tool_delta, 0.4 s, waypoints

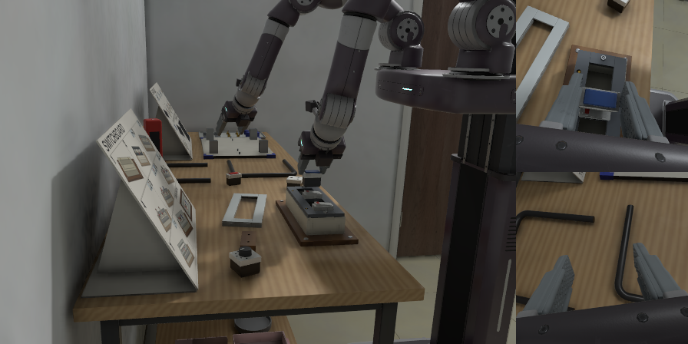R -85 241 1484, -33 70 63, 89 1 45, 68. L 137 265 1089, -11 71 70, 99 0 16, 44. Base. Camera 398, 1 25 97, 100 -2 0

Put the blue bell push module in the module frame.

R500500500 L501500503500500500489 B500500500
